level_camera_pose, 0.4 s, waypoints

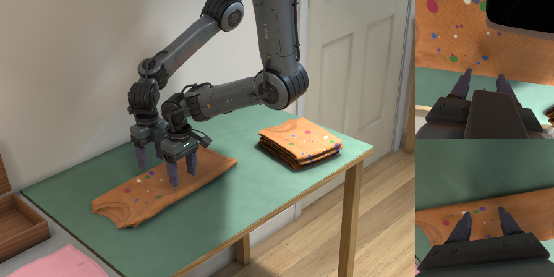R -209 912 1529, 0 100 0, 70 0 72, 60. L -114 912 1435, 0 100 0, 70 0 72, 59. Base. Camera 973, -2 49 87, 100 5 0
R448728632500600500570500572060 L472728609500600500570500572059 B500500500

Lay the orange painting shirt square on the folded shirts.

R448737632500600500570500572060 L471738609500600500570500572059
